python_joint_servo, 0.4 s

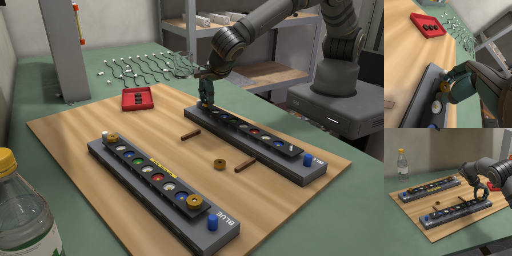R joints -25 40 -25 81 -21 71 110, 529 -45 70, 0 0 -100, -14 -99 0, 32, tips 13 16 105, 18 61 105, 3 61 106. Torso joints 461. Base. Camera 910 655 411, -38 -80 -47, -90 44 -3
arm.servo_j([-0.434, 0.702, -0.442, 1.418, -0.367, 1.235, 1.929])
arm.gripper.move(0.032)
arm.move_thumb(0.013, 0.016, 0.105)
arm.move_index(0.018, 0.061, 0.105)
arm.move_middle(0.003, 0.061, 0.106)
torso.move(0.461)
base.move(0.000, 0.000, 0.000)

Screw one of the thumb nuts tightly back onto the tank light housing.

arm.servo_j([-0.367, 0.371, -0.361, 1.903, -0.684, 0.528, 1.353])
arm.gripper.move(0.033)
arm.move_thumb(0.013, 0.017, 0.105)
arm.move_index(0.018, 0.062, 0.105)
arm.move_middle(0.004, 0.062, 0.105)
